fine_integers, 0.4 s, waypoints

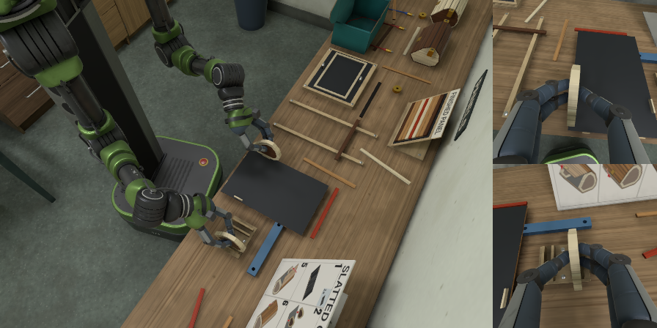R 510 -390 862, 68 -18 -71, -26 -96 0, 7, tips 0 -12 145, 12 12 146, -12 12 147. L 535 -87 883, 70 -16 -70, -24 -97 -1, 7, tips 0 11 145, 12 -13 146, -12 -13 146. Camera 688 -661 1776, -18 48 -86, 96 28 -5
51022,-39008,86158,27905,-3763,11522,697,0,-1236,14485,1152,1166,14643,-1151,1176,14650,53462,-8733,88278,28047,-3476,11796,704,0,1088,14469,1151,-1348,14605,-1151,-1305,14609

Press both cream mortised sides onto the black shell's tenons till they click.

50575,-36271,89264,27809,-3714,11617,0,0,-35,13996,1152,313,14305,-1151,221,14287,53421,-8822,88479,28360,-3590,11991,0,0,-22,13963,1151,-432,14251,-1151,-322,14218
